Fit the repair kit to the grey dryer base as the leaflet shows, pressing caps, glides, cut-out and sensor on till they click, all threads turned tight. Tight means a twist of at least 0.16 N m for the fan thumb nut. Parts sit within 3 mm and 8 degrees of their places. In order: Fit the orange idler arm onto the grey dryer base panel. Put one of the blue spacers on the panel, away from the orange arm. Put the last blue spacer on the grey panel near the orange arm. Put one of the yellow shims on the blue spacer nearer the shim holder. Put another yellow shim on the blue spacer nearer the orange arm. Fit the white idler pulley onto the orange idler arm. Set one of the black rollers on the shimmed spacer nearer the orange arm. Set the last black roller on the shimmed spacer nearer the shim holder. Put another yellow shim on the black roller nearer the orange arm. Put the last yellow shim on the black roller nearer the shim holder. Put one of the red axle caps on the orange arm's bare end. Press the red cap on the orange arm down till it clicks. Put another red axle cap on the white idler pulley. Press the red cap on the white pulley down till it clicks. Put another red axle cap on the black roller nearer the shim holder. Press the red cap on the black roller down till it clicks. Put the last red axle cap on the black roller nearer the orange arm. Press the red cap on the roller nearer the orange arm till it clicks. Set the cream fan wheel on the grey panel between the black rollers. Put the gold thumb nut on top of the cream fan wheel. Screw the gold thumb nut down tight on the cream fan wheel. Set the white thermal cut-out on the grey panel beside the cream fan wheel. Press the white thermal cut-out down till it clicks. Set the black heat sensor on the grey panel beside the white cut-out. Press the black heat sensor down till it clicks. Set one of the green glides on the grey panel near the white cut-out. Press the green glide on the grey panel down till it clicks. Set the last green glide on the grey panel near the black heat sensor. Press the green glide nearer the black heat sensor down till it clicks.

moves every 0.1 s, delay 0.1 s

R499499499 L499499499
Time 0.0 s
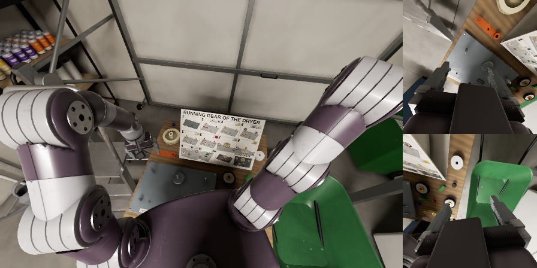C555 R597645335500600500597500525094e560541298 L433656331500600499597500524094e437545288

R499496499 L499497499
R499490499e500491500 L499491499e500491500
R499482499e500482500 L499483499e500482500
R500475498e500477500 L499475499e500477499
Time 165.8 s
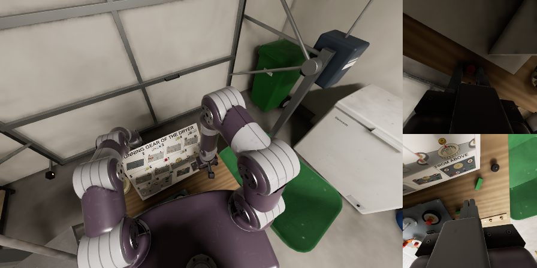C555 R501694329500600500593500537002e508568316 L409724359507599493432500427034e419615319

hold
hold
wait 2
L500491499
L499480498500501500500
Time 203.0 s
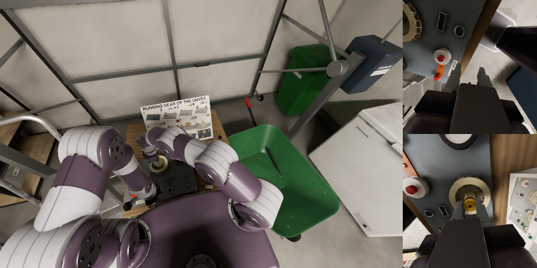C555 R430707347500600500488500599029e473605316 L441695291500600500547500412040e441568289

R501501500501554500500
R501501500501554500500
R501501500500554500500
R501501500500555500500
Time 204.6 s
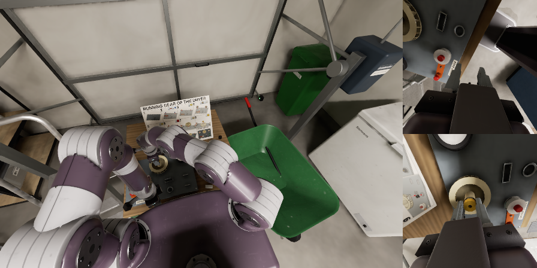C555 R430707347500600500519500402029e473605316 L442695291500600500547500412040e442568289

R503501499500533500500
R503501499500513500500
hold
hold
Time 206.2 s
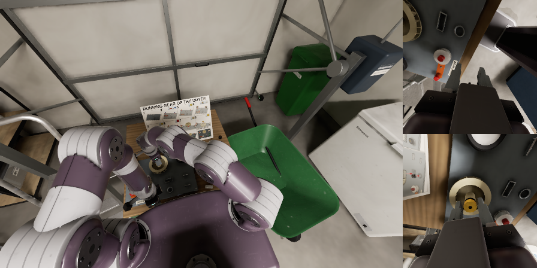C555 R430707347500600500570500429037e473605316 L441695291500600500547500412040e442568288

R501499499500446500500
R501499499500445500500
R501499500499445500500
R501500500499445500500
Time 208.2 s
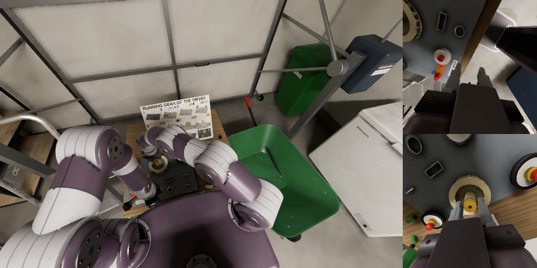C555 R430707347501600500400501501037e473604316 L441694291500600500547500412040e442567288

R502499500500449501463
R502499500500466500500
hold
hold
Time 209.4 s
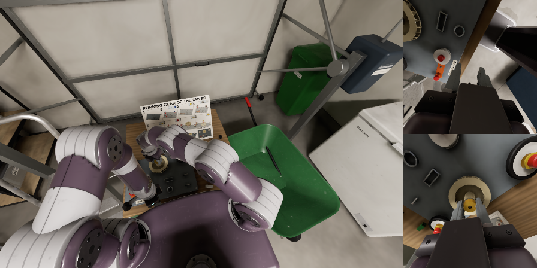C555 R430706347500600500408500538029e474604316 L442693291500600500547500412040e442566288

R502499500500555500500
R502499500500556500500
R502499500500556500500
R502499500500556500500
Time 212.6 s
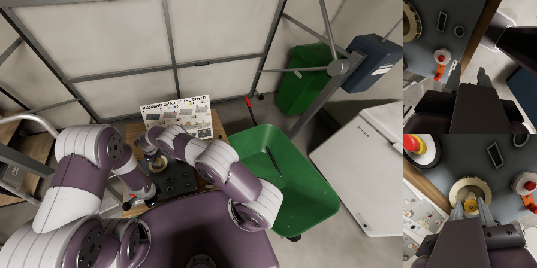C555 R430706347500600500480500402037e473604316 L441693291500600500547500412040e442566288

R501499499500458500500
R501499500500448500500
R501499499500446500500
R501499499500445500500
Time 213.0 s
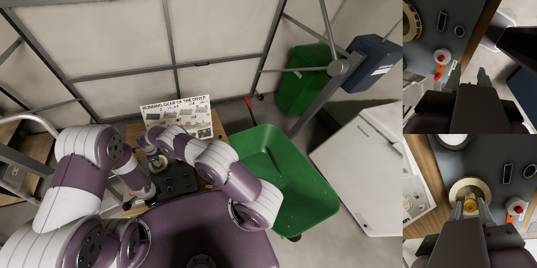C555 R430706347500600500537500407037e473604316 L441693291500600500547500412040e442566288

R501499499500445500500
R501499499500445500500
R501499500500446500500
R501499500500445500500
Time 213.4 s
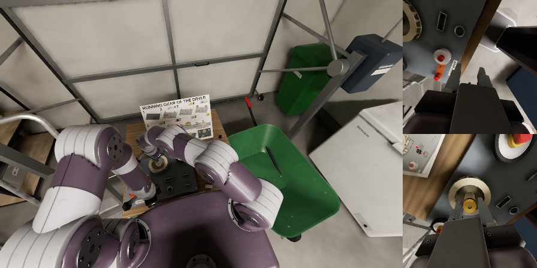C555 R430706347500600500592500462037e473604316 L441693291500600500547500412040e442566288

R501499500500446500500
R501499499500445500500
R501499499500446500500
R501499499500446500500
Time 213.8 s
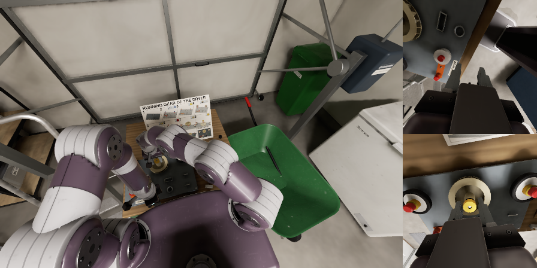C555 R430706347500600500593500538037e473604316 L441693291500600500547500412040e442566288

R501499500500445500500
R501499500500445500500
R501499499500446500500
R501499499500446500500
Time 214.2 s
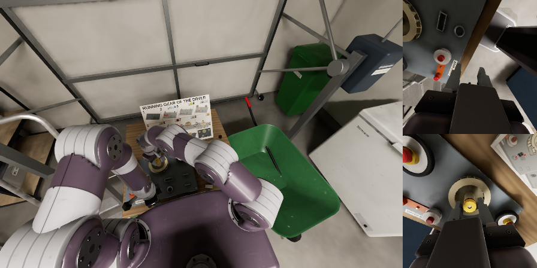C555 R430706347500600500539500592037e473603316 L441693291500600500547500412040e442566288

R501499499500445500500
R501499499500445500500
R501499499500446500500
R501499499500446500500
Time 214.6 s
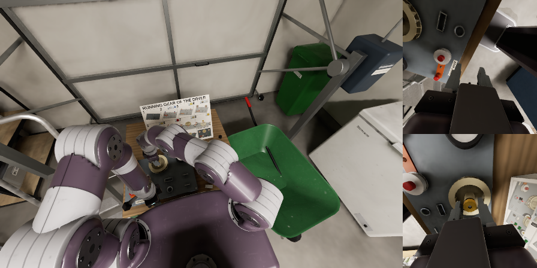C555 R430706347500600500462500592037e473603316 L441693291500600500547500412040e442566288

R501499499500446500500
R501499499500446500500
R501499500500445500500
R501499500500445500500
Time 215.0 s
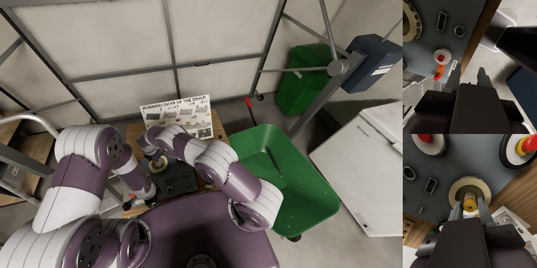C555 R430706347500600500408500539037e473603316 L441693291500600500547500412040e442566288

R501499500500446500500
R501499499500445500500
R501499499500449500463
R502499499500467501500
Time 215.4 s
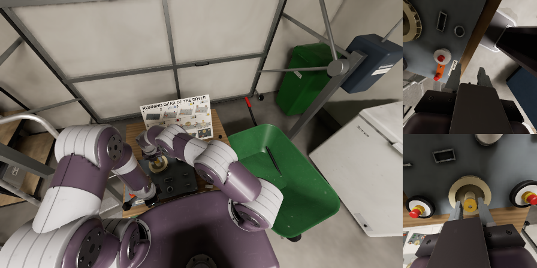C555 R430706347501600500407501463037e473604316 L441693291500600500547500412040e442566288

R502499499500487501500
hold
R502499499500504500500
R502499499500522500500
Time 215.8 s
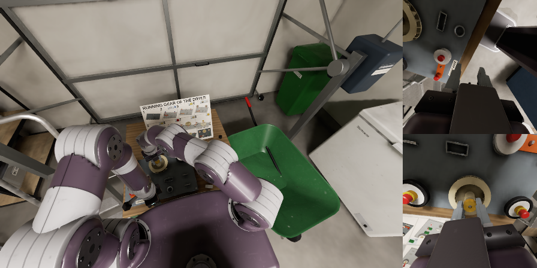C555 R430706347500600500416500446029e473603316 L442693291500600500547500412040e442566288

R502499499500542500500
R502499499500553500500
R502499499500555500500
R502499499500556500500
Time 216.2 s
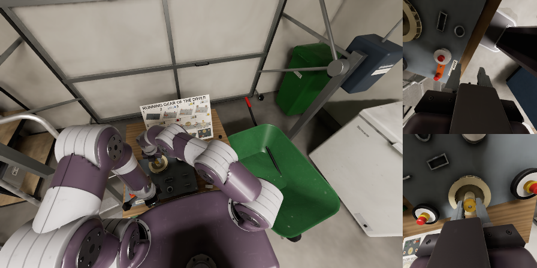C555 R430706347500600500400500500029e473603316 L442693291500600500547500412040e442566288

R502499499500555500500
R502499499500555500500
R501499499500554500500
R501499499500554500500
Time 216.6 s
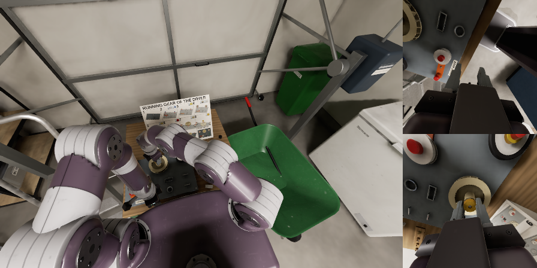C555 R430706347500600500430500572029e473603316 L442693291500600500547500412040e442566288

R501499499500554500500
R501499499500555500500
R501499499500555500500
R501499500500555500500
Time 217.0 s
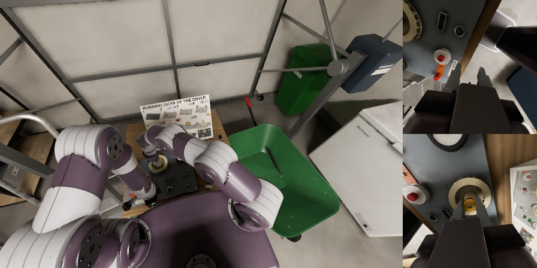C555 R430706347500600500501500600029e473603316 L441693291500600500547500412040e442566288

R501499500500554500500
R501499500500554500500
R501499500500555500500
R501499500500555500500
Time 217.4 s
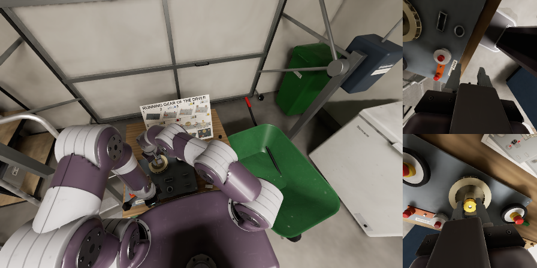C555 R430706347500600500571500570029e473603317 L441693291500600500547500412040e442566288

R501499500500554500500
R501499500500555500500
R502499500501554500500
R502499500501554500500
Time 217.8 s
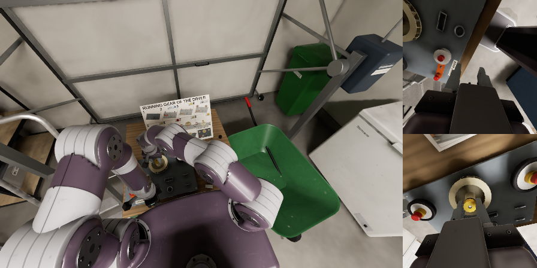C555 R430706347500600500599500489029e473603316 L441693291500600500547500412040e442566288

R502499500500554500500
R502499500500555500500
R502499500500555500500
R502499500500555500500
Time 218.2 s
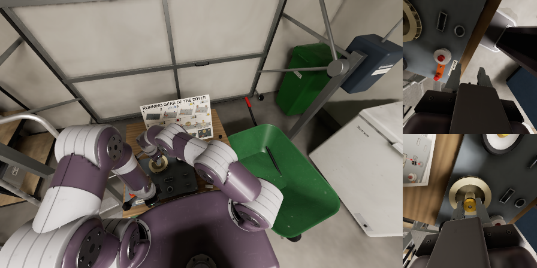C555 R430706347500600500570500429029e473603316 L442693291500600500547500412040e442566288

R502499500500555500500
R502499500500555500500
R502499500500551500500
R502499500500532500500
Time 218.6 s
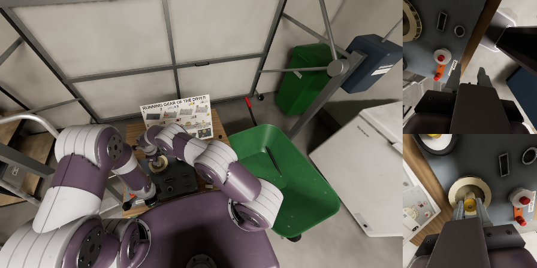C555 R430706347500600500499500400029e473603317 L442693291500600500547500412040e442566288

R502499500500513500500
hold
hold
R502499499500499500510
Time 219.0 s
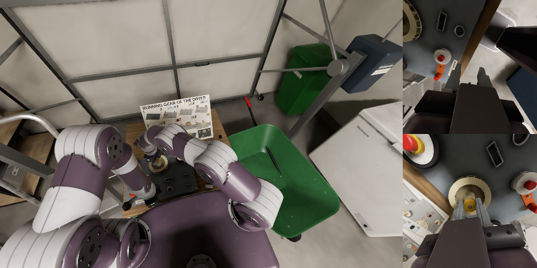C555 R430706347500600500479500402029e473603317 L442693291500600500547500412040e442566288

R502499499500499500508
hold
hold
R501499499500496500500
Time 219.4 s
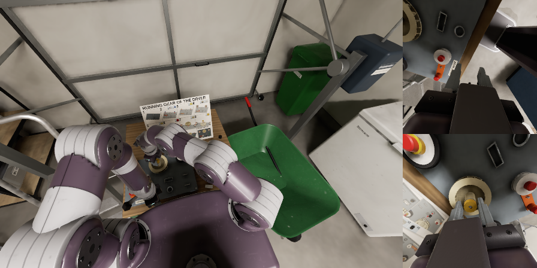C555 R430706347500600500480500402037e472603316 L441693291500600500547500412040e442566288

R501499499500478500500
R501499500500459500500
R501499500500448500500
R501499499500446500500
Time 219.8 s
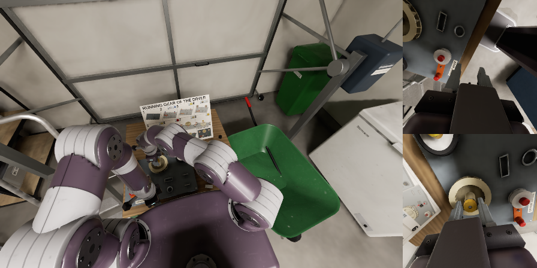C555 R430706347500600500519500402037e472603316 L441693291500600500547500412040e442566288

R501499499500445500500
R501499499500445500500
R502499499500445500500
R502499499500445500500
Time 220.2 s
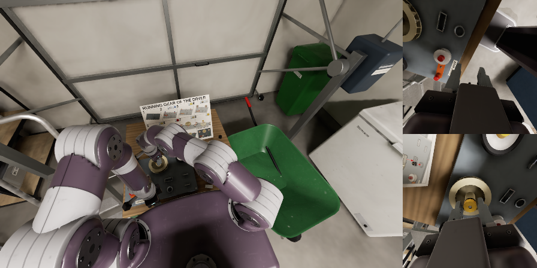C555 R430706347500600500583500444037e472603316 L441693291500600500547500412040e442566288

R501499500500446500500
R501500500500446500500
R501500499500446500500
R501499499500445500500
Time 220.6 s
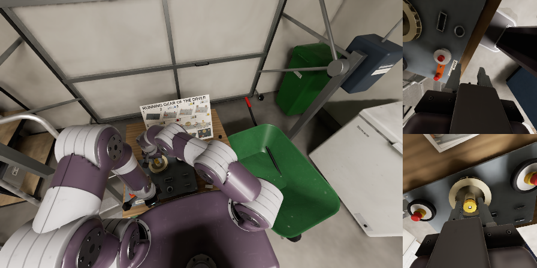C555 R430706347500600500598500519037e472603316 L441693291500600500547500412040e442566288

R501498499500445500500
R501499499500445499500
R501499499500446499500
R501499499500446500500
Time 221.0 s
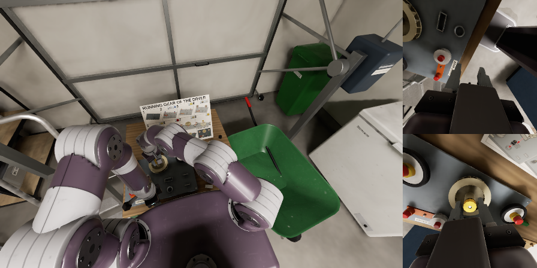C555 R430706347500600500556500583037e472603316 L441693291500600500547500412040e442566288

R501499500500445500500
R502499500500445500500
R501499499500445500500
R501499499500445500500
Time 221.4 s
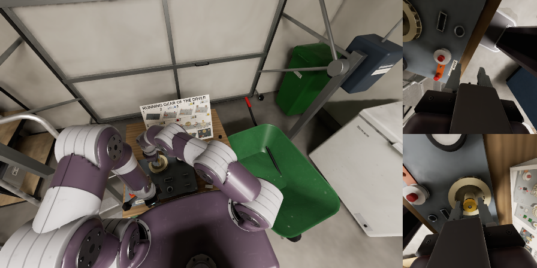C555 R430706347500600500481500598037e472603316 L441693291500600500547500412040e442566288

R501499499500445500500
R501499500500445500500
R501499500500445500500
R501499499500446500500
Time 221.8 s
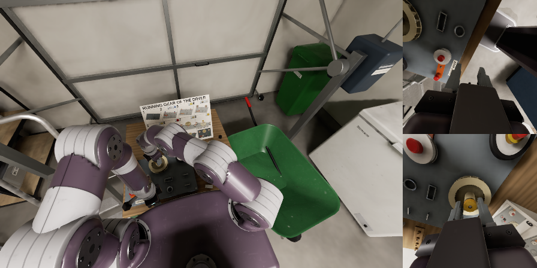C555 R430706347500600500417500556037e472603317 L441693291500600500547500412040e442566288

R501499499500446500500
R501499499500445500500
R501499499500445500500
R501499500500449500463
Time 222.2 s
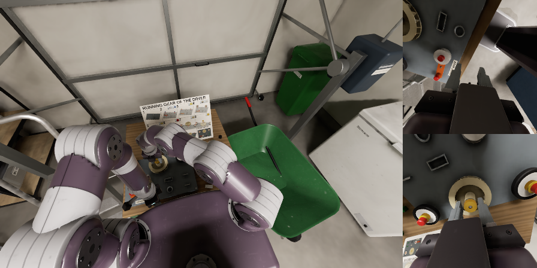C555 R430706347501600500402501481037e472603316 L441693291500600500547500412040e442566288

R501499500500467501500
R501499499500487501500
hold
R502499499500504500500
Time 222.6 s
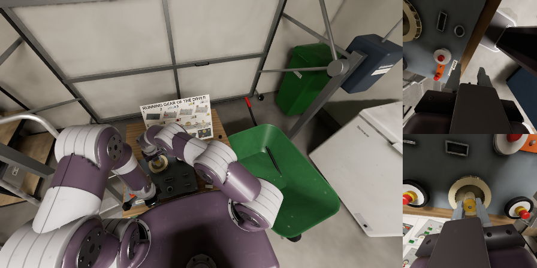C555 R430706347500600500417500445029e472602317 L442693291500600500547500412040e442566288

R502499499500522500500
R502499499500542500500
R502499499500553500500
R502499499500555500500
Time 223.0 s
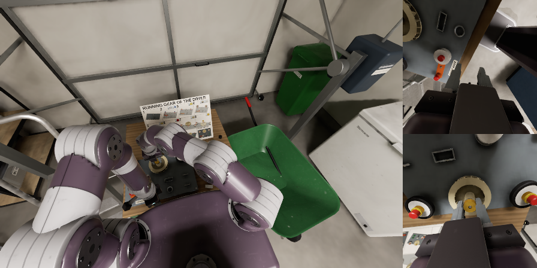C555 R430706347500600500402500481029e472602316 L442693291500600500547500412040e442566288

R502499499500555500500
R502499499500555500500
R502499499500555500500
R502499500500555500500
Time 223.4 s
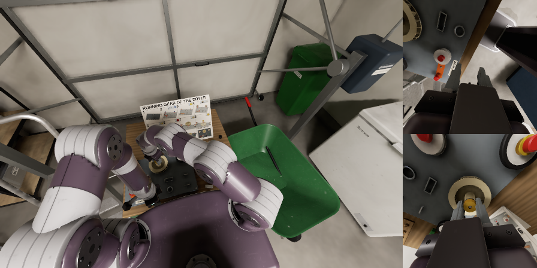C555 R430707347500600500417500556029e472603316 L442693291500600500547500412040e442566288

R502499500500554500500
R502499500501554500500
R502499500501554500500
R501499500500555500500
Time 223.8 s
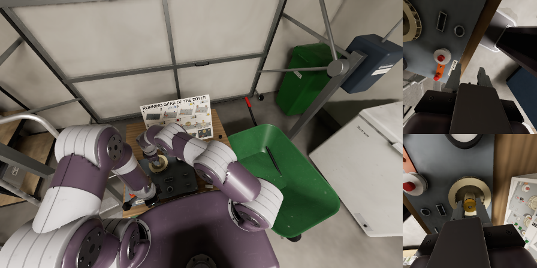C555 R430707347501600500481500598029e472603317 L442693291500600500547500412040e442566288

R501499500500555501500
R501499500501555501500
R501499500501555500500
R502499500500555500500
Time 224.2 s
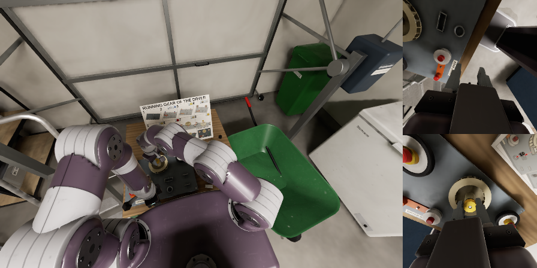C555 R430707347500600500556500583029e472603317 L441693291500600500547500412040e442566288

R502499500500555500500
R502499500500555500500
R502499500501555500500
R502499500501555500500
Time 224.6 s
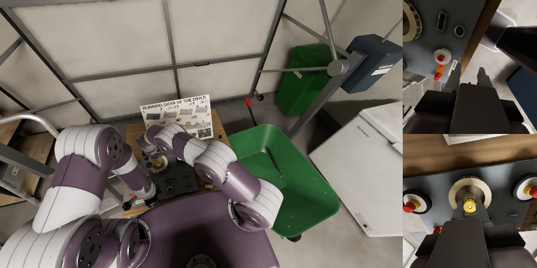C555 R430707347500600500598500518028e472603317 L442693291500600500547500412040e442566288

R502499500500554500500
R502499500500555500500
R502499500500555500500
R502499500501555500500
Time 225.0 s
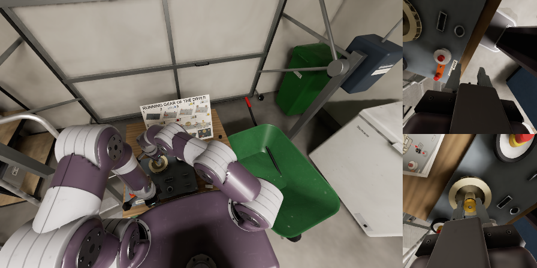C555 R430707347500600500583500444028e472603317 L442693291500600500547500412040e442566288

R502499500501555500500
R502499500500555500500
R502499500500554500500
R501499499500551500500
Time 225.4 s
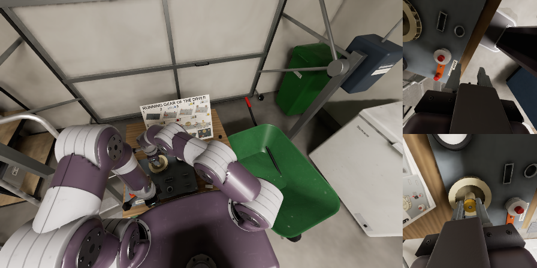C555 R430707347500600500519500402028e472603317 L442693291500600500547500412040e442566288

R501499499501533500500
hold
hold
R501499500500500500500
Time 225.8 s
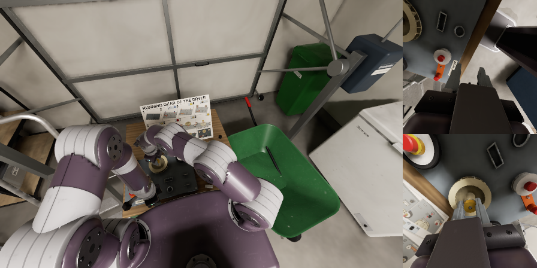C555 R430707347500600500480500402027e472602317 L441693291500600500547500412040e442566288

hold
hold
R501499500500500500510
hold
hold
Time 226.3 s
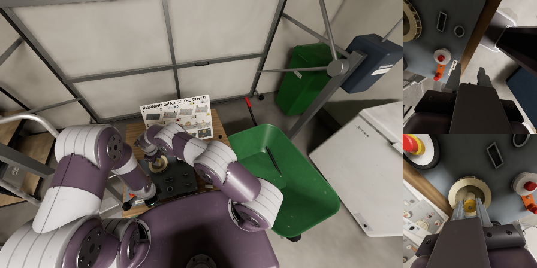C555 R430707347500600500480500402038e472603317 L441693291500600500547500412040e442566288

R501499499
R501499499501496500500
R501499499500478500500
R501499499500458500500
